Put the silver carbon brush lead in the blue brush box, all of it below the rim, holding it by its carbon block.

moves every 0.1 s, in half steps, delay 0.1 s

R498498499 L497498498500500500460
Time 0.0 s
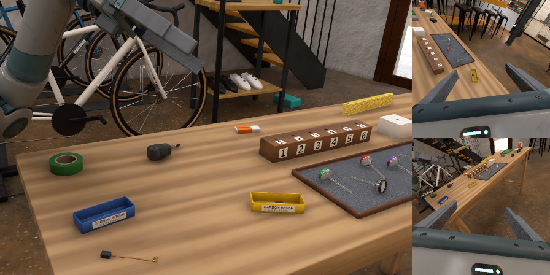C524 R528549272519540590586538465128e452577197 L500537415585543471491457410128e398578451

L500500497499498502460
L506506495499494504460
L516514492496486512460
L525524487494476518460
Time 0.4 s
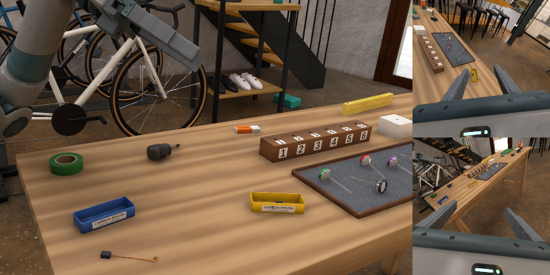C524 R528549273519540590586538465128e452577198 L501539415585546473496456410048e398577452

L532532485492470524474
L535536481492468527500
L535538481491466528500
L536538483491464528500
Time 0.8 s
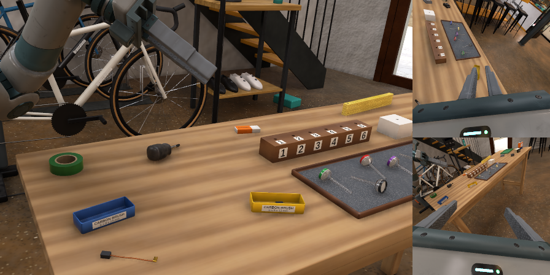C524 R528549272519540590586538465128e452577197 L506544412582556484516452413022e401568456

L536538483491464528500
L536538483491464528500
L535538481489464527500
L535538481489464527500
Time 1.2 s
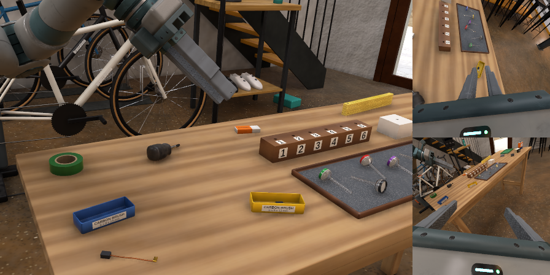C524 R528549272519540590586538465128e452577197 L513551409573569497542452423022e407548461

L534538483489466527500
L532536485491466528500
L532538485489466527500
L534538483489466527500
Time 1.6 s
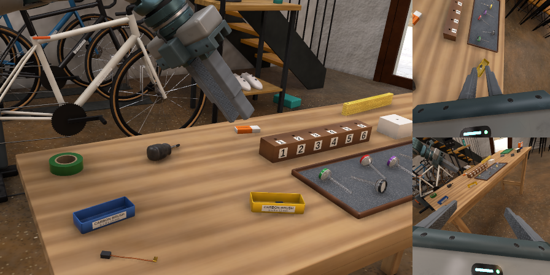C524 R528549272519540590586538465128e452577197 L521559407558581508567458439022e417505458

L535540481489466527500
L535540481489466527500
L536540480489466527500
L533540480489466527500
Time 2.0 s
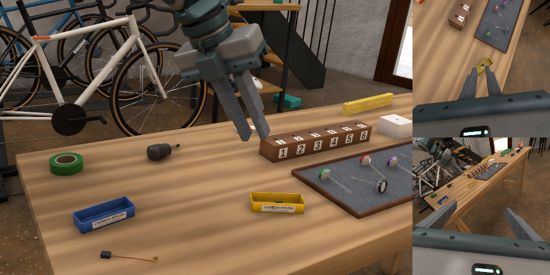C524 R528549272519540590586538465128e452577197 L526566405544589513583466455022e428490449

L533540480489466527500
L532540482489466527500
L532542485489466527500
L532542485489466527500
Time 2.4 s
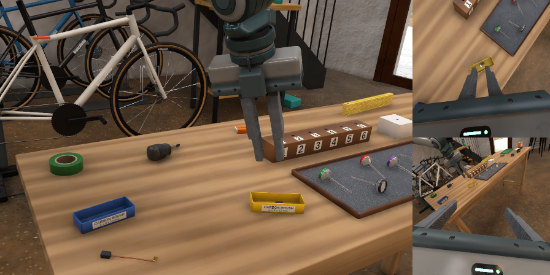C524 R528549272519540590586538465128e452577197 L533574402523596514596481478022e447483434

L529542485489468527500
L528540484490468525500
L523534487493472522500
L517526488495478516500
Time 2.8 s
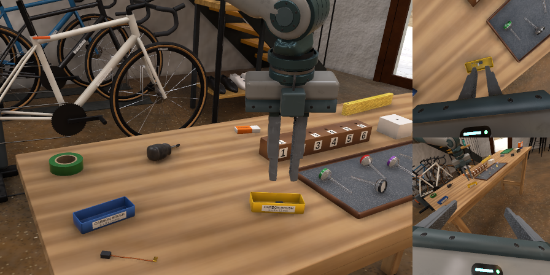C524 R528549272519540590586538465128e452577197 L538581400506599511600494496022e458485426

L509516492495488509500
hold
hold
hold
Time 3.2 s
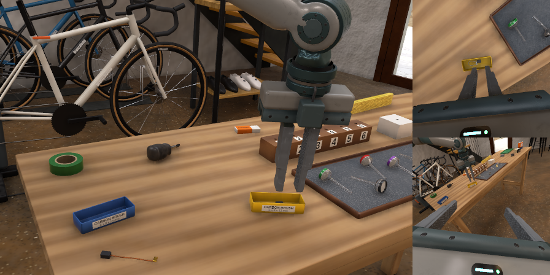C524 R528549272519540590586538465128e452577197 L540584398499600508600500503022e464489420

hold
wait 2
L496494499
hold
hold
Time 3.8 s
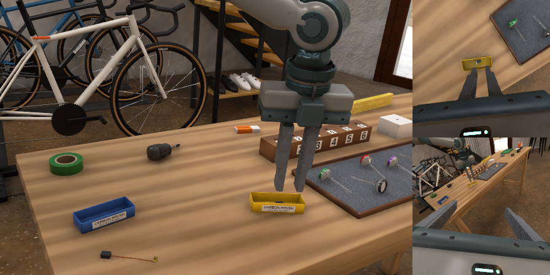C524 R528549272519540590586538465128e452577197 L540584399500600508600500503022e464488421

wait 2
L496500502
L495504506496500499500
L493514512490500500500
L492524517487500500500
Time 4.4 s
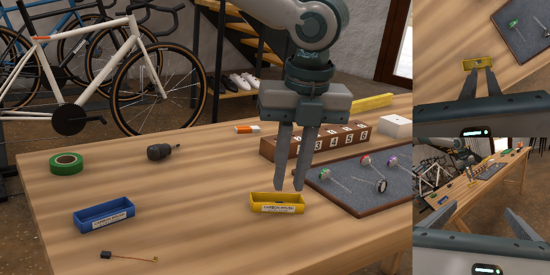C524 R528549272519540590586538465128e452577197 L539585399500600507600500503022e463490422

L491530515487502500500
L493532509
L495530504
R497498498 L497526500498500499500
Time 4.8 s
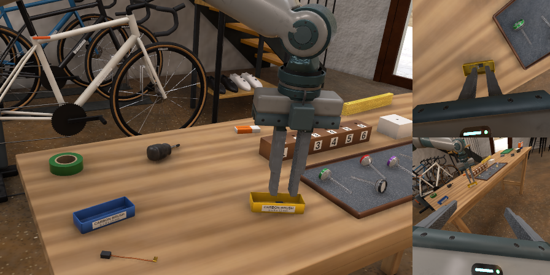C524 R528549273519540590586538465128e452577197 L539589402500600501600500503022e462493426

L498520499
L498516499
L498510499
hold
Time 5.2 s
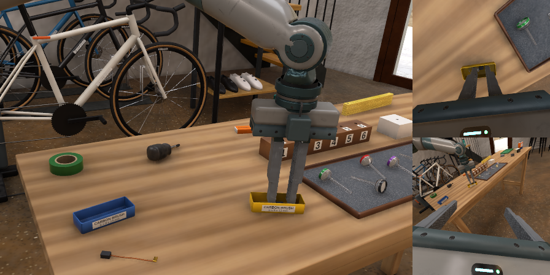C524 R528549272519540590586538465128e452577197 L539594402500600500600500502022e462495426

hold
hold
L497498498500500500496
hold
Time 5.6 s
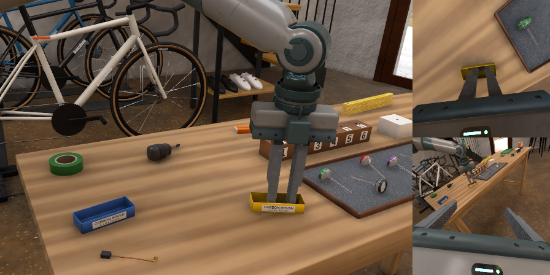C524 R528549272519540590586538465128e452577197 L539595402500600500600500503022e462496426

L498498499500500500496
hold
L497496500500500500496
hold
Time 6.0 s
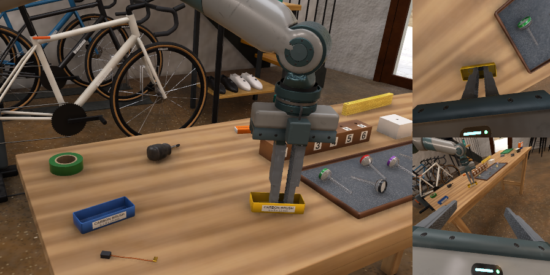C524 R528549272519540590586538465128e452577197 L539595402500600500600500503014e462496426

hold
hold
L498498499500500500497
L498498499500500500497
L497496498500500500497
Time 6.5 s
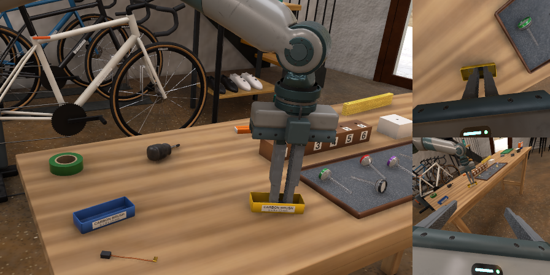C524 R528549272519540590586538465128e452577197 L539595402500600500600500503012e462496426

L497496498501500498497
L497496498501500498497
L498498499500500500497
L498498499500500500497
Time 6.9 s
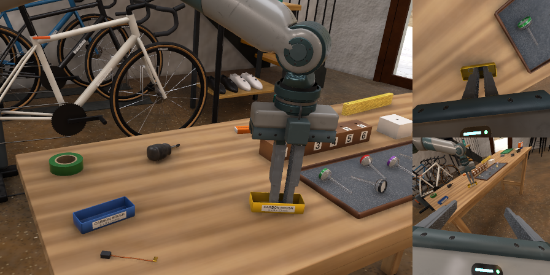C524 R528549272519540590586538465128e452577197 L538595402500600500600500503012e462496426

L498496499500500500497
L498490499500500500497
L497480498500500500497
L497464498500500500497
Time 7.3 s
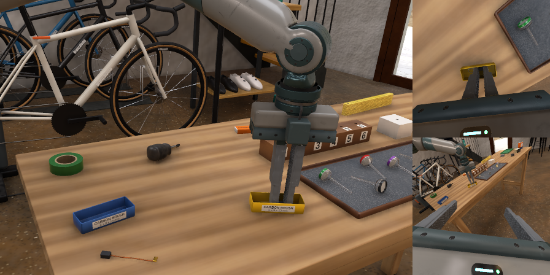C524 R528549272519540590586538465128e452577197 L539594402500600500600500503012e462495426

L496448499500500500497
L487432497500496500497
L472424493500492500497
L441430487500484500497
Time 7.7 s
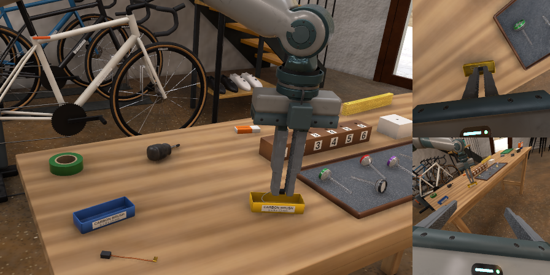C524 R528549272519540590586538465128e452577197 L538586402500600500600500504012e459491427

L412442482502478501497
L391460481502472501497
L379472477500470500497
L372482476500468500506
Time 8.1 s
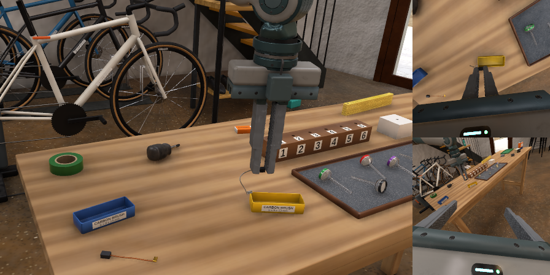C524 R528549272519540590586538465128e452577197 L523576399501600500599499517012e447485435

L366490477499468502500
L364494475499468504500e429512552
L364498475499466504500
L364502475500466503500
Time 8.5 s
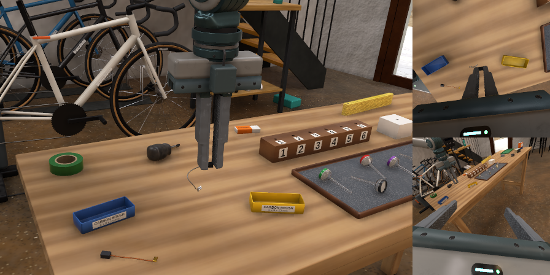C524 R528549272519540590586538465128e452577197 L504575395501600500594499533012e436485443

L363504474500466503500
L367506475500468503500
L377506475500470503500
L401506481500476503500e462540529
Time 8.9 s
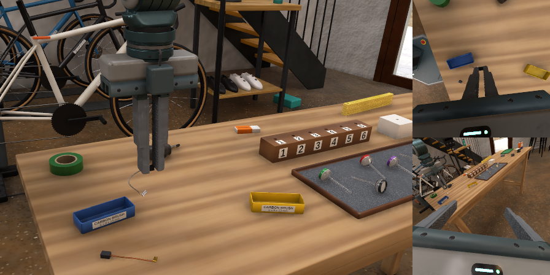C524 R528549272519540590586538465128e452577197 L479576390501600500585499553012e421492453

L429504487500482503500e477534520
L458502492e489520511
Le498502503
hold
